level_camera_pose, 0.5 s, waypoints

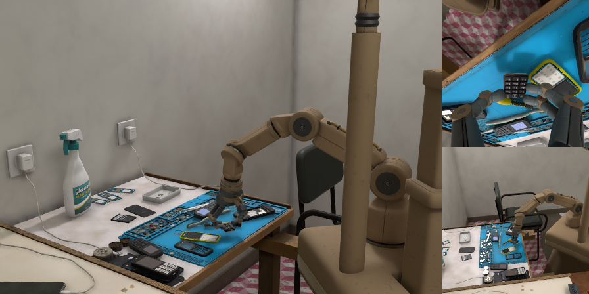R 12 584 1315, -10 98 16, -90 -2 -43, 26, tips 0 -22 108, 10 20 108, -10 17 109. Camera 614, 0 26 97, 100 1 0
R503646579490598516410498457026t500500500i500500500m500500500

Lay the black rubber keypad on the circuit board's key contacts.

R497646576485598510432497427011t500505497i500497499m500495498
